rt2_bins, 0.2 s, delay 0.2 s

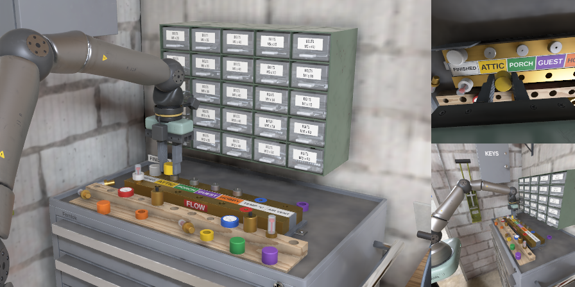R 635 99 76, -1 0 -100, -2 -100 0, 29. Camera -329 -656 493, 81 52 -28, 54 -84 0

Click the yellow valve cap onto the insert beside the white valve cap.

0 135 132 124 128 128 128 202
